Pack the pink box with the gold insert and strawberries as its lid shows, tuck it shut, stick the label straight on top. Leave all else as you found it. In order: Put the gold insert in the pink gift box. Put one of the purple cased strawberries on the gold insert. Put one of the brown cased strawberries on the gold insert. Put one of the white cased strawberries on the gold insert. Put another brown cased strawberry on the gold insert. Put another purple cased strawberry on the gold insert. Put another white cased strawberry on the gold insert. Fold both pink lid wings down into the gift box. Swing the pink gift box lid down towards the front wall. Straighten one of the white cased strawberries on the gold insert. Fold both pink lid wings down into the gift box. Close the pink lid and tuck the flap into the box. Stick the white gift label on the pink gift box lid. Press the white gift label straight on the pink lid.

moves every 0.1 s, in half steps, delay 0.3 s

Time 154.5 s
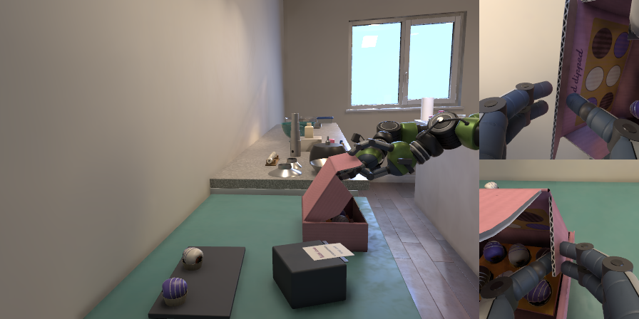C510 R570564516413550494494501600000t500491645i512508646m488508646e700522518 L575545487401500516500600500014t500515645i512486647m488483646e674522404

Lt500495500i500505500m500504500
Lt500495500i500505500m500504500
Lt500501500i500505500m500504501
Lt500501500i500500499m500504501
Li500500499m500505500
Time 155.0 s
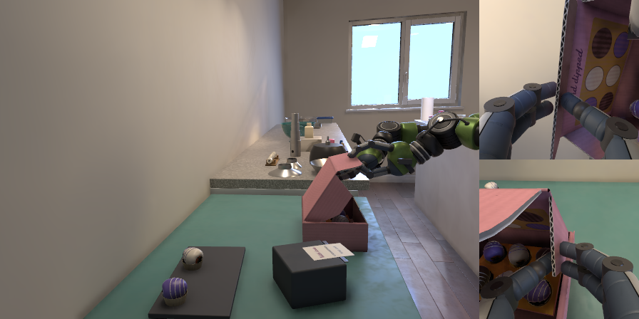C510 R570564516413550494494501600000t500491645i512508646m488508646e700522518 L575545487401500516500600500002t500509646i512492647m488489646e674522404

Lm500506499
Rt500506498i500493498m500500501 Lt500490496i500509497m500506497
R504500498t500502499i500497499m500500501 L500500500t500481490i500516493m500512493
R506500498t500499500i500501500m500501500 L498500500500502500500t500474484i500521489m500518489
R510500498t500498500i500502500m500502499 Li500520490m500518490
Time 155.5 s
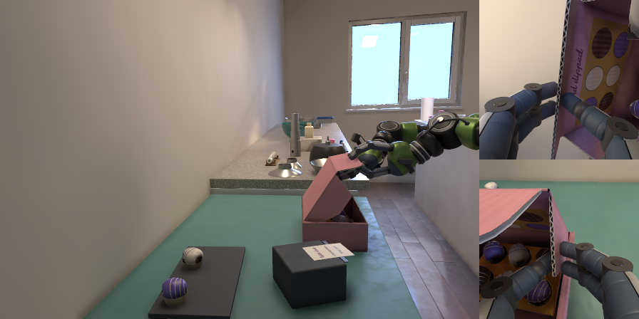C510 R570564516413550494494501600000t500491645i512508646m488509646e700522518 L575545487401500516500600500000t500509646i512493646m488493646e674522404

R518500499t500497500i500503500m500503499 Lt500477487
R534496506t500496500i500503500m500504500 Li500521490
R549492518t500490500i500511499m500510500 L504500498500500502500
R542474546500500498500t500490500i500510500m500509501 L504500498502500508500
R524454573498498492500 L504502498503500514500
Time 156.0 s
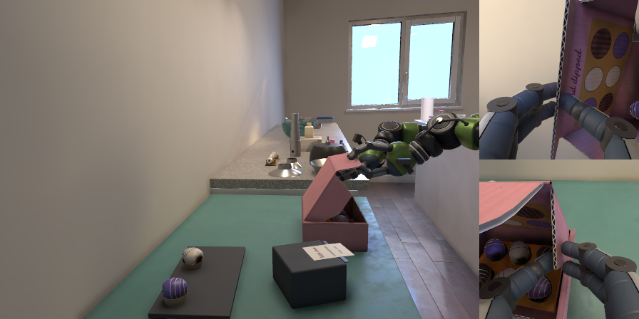C510 R572565516414550494494500600006t500488645i512511647m488511646e702522517 L574545487401500517500600500000t500508644i512494646m488494646e674522404

R484442581493498480500 L502504500503500518500
R451440572488498469500m500502500 L500504500503500520500
R422444552486500459500 L500504500503500520500
R405446531486500455500m500501500 L500504500503500520500
R396452501486502455500 L502504500503500522500
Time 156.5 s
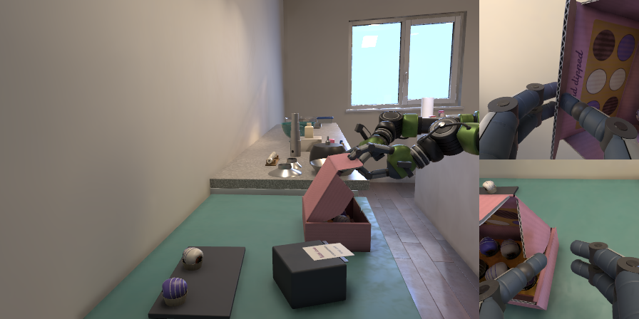C510 R575557528418557491492504600025t500478645i512521647m488520646e698522517 L575546487402491517491600502000t500508644i512494647m488494646e674522404

R393460473488504455500 L504504500505500522500i500521488m500517491
R409484438490504454500 L504506498505500522500
R427508407492504456500 L504506498505500522500
R450532386494502460500 L502508498503500522500
R462544378496502462500 L504508498503500522500
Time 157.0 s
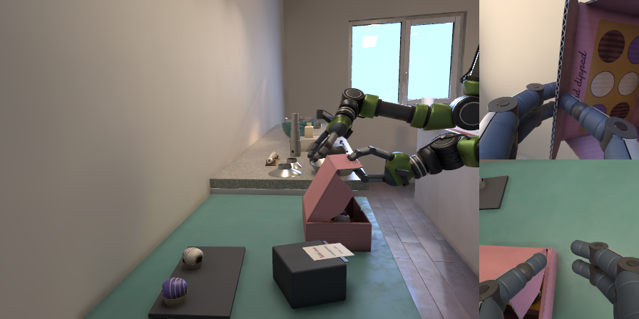C510 R554549528441579486497516599026t500478645i512521647m488521646e668519527 L574546487404476516477597504000t500508644i512494646m488494646e674522405

R470548377496500464500 L502508498503500520500
R470548381496500466500 L502508500503500520500
R475542399497502472500 L502508500503500520500
R482534419497502478500 L502510500503500522500
R494522448 L504516500503500518500
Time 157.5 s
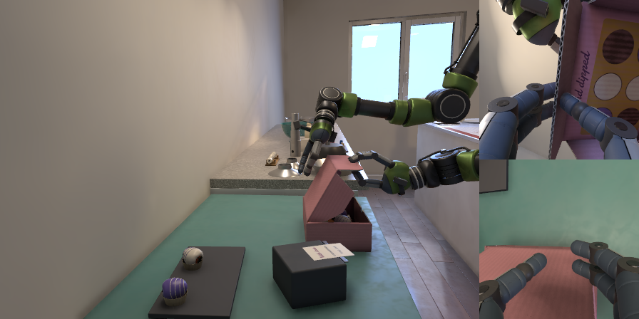C510 R545558504465592483504519598026t500478645i512521647m488521646e652513523 L574548487409462515463593506000t500508644i512494646m488493646e672522407

R503512474500500494500 L506526500503502514500
R508506492 L504532500502502506500i500522487
R510504498 L502536500500500496500
R510506500 L498536500497500488500
R508504500 L498538500497500484500
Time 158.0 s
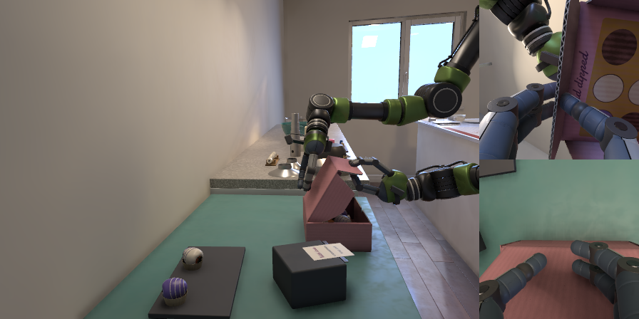C510 R544563493475595483506519598026t500478645i512521647m488521646e646509519 L575552487414451515452587509000t500508644i512494646m488493646e670522412

L498528500497500486500
hold
R502500500 L500508500i500521489m500516493
hold
hold
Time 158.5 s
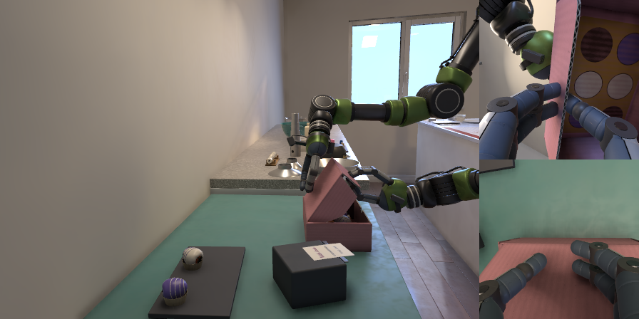C510 R545564493474595483506519598026t500478645i512521647m488521646e646510519 L574558487410458515459591508000t500509645i512495645m488494645e669522413

hold
hold
hold
R500498500
hold
hold
R500500502
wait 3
R508482494500496500500
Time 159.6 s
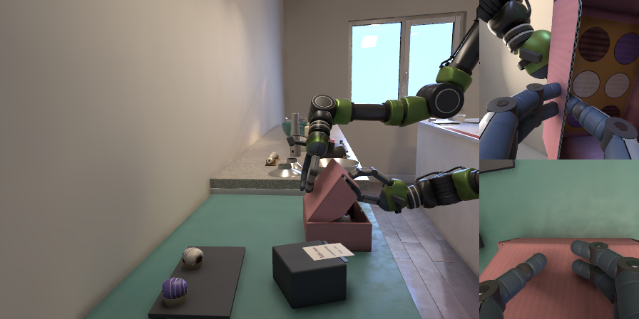C510 R545564493474595483506519598026t500478645i512521647m488521646e646510520 L574558487410458515459591508000t500509645i512495645m488494645e669522413

R514466489500494500500
R527448487500494500500
R538440490
R544442492 Lt500475485m500515493
R540452494498498500500
R532478494
